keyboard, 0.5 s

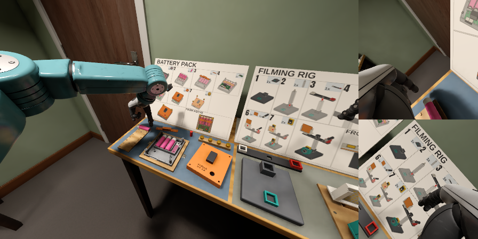R 419 171 199, 0 100 0, 20 0 98, 96, tips 15 -12 123, 21 106 124, 4 106 125. L -163 310 421, 0 100 0, 91 0 -42, 54, tips 15 0 124, 15 -94 125, 7 -44 74. Base. Head 12 36. Camera 362, 0 58 81, 100 0 0

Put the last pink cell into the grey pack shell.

L> f24 x1
